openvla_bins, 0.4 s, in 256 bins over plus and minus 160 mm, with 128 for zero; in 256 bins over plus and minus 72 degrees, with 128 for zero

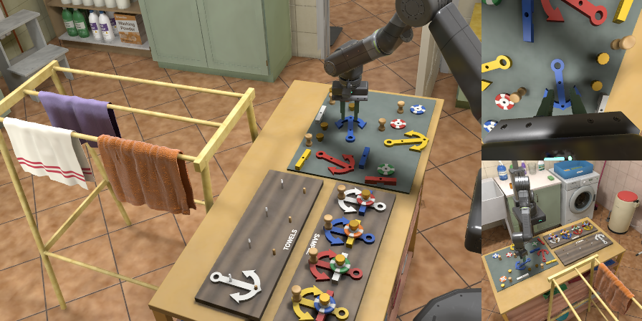R 357 -147 1746, 11 77 63, -98 -4 22, 30. Base. Camera 1109, -12 -76 -64

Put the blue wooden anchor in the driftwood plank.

134 134 140 128 127 126 68 128 128 128
